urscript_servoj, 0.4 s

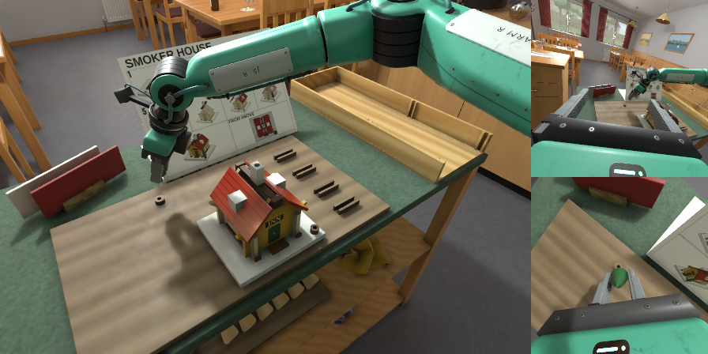R joints 97 25 -111 72 -82 56 11, 772 -123 102, 28 19 -94, 57 -82 1, 30. L joints 20 72 -17 143 32 -30 -127, 513 219 318, 82 -57 -7, -57 -82 8, 110. Torso joints 580. Base. Camera 254 121 525, 51 -57 -64, -75 -67 -1
servoj([1.6990, 0.4317, -1.9379, 1.2562, -1.4354, 0.9717, 0.1939]) # right
rq_move(187) # right
servoj([0.3569, 1.2603, -0.3028, 2.4967, 0.5579, -0.5205, -2.2167]) # left
rq_move(0) # left
set_torso([0.580])
set_base([0.000, 0.000, 0.0000])

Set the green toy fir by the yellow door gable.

servoj([1.8094, 0.6503, -1.9340, 1.5006, -1.4425, 1.0356, 0.2100]) # right
rq_move(198) # right
servoj([0.3583, 1.2601, -0.3037, 2.4961, 0.5588, -0.5214, -2.2172]) # left
set_base([0.000, 0.000, -0.0002])
